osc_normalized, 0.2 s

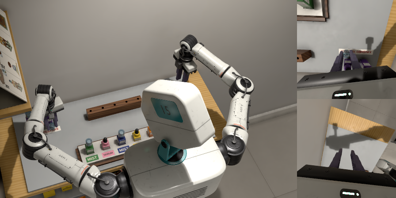R 569 -289 159, 0 0 -100, -99 -16 0, 36. L 571 353 60, 1 0 -100, -18 98 0, 27. Base. Camera -544 404 1728, 54 -26 -80, -35 -94 7

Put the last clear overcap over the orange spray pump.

[0.000, 0.000, 0.000, 0.000, 0.000, 0.000, 0.44, -0.091, -0.243, 0.089, 0.000, 0.000, 0.000, 0.74, 0.000, 0.000, 0.000]
